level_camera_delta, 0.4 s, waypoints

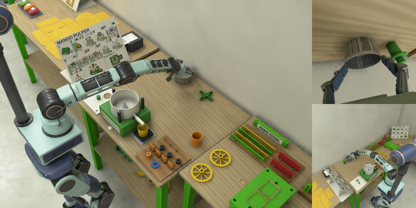R 169 1419 1641, 33 70 63, -89 0 46, 116. Base. Camera 2264, 0 72 69, 100 0 0

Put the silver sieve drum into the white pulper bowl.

R482428481493490500491 B500500500
